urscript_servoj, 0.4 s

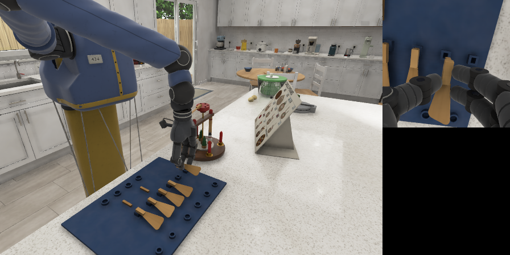R joints 110 22 -124 96 -60 18 56, 806 -88 90, -3 4 -100, -29 96 4, 10, tips 0 -17 176, 15 16 178, -15 16 178. Torso joints 778. Base. Camera 1274 -556 530, -62 67 -42, 73 68 0
servoj([1.9190, 0.3853, -2.1691, 1.6690, -1.0551, 0.3055, 0.9707])
rq_move(237)
set_thumb([0.000, -0.017, 0.176])
set_index([0.015, 0.016, 0.178])
set_middle([-0.015, 0.016, 0.178])
set_torso([0.778])
set_base([0.000, 0.000, 0.0000])

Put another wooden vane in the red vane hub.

servoj([2.0450, 0.3610, -2.1415, 1.7017, -1.0972, 0.4147, 0.8730])
rq_move(255)
set_thumb([0.000, -0.013, 0.175])
set_index([0.015, 0.013, 0.177])
set_middle([-0.015, 0.012, 0.177])
set_torso([0.777])
set_base([0.000, 0.000, -0.0001])
